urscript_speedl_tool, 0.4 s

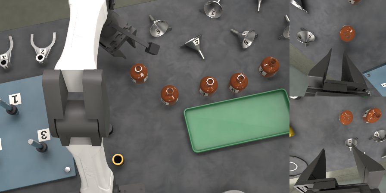R 421 822 416, 0 100 -8, -99 -1 -12, 75. L -71 867 371, 12 99 5, -65 11 -76, 33. Camera 946, -3 96 28, 100 3 0

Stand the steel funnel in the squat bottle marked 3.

speedl(in_tool([0.000, 0.000, 0.000, 0.00, 0.00, 0.00]), a=5) # right
rq_move(0) # right
speedl(in_tool([0.049, -0.075, 0.031, 0.09, 0.11, -0.69]), a=5) # left
rq_move(179) # left
